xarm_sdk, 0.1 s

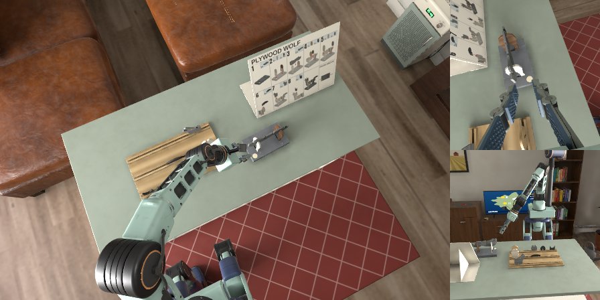R 469 -368 196, 3 -56 -83, -100 -4 -1, 30. Base. Camera 270 -198 1153, 24 -11 -96, -43 -90 0
arm.set_servo_cartesian([469.2, -367.9, 195.8, -179.0, -34.0, -88.3])
arm.set_gripper_position(185)
base.move(0.0, 0.0, 0.0)

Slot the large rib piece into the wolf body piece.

arm.set_servo_cartesian([456.0, -321.5, 180.8, -179.8, -33.1, -88.7])
base.move(0.0, -0.1, 0.0)
